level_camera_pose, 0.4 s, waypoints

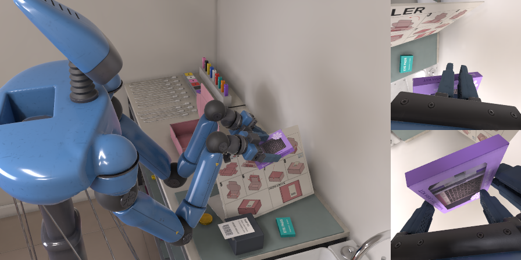R 242 875 1237, 84 38 39, -31 -25 92, 88. L 225 887 1328, 78 60 16, 59 -80 12, 13. Base. Camera 1238, -1 54 84, 100 2 0
R560719559584538539469475592088 L556722582578560516559420512013 B500500500

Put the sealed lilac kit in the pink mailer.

R560719560584537540468474591086 L557722581578560516559420512013 B495513509
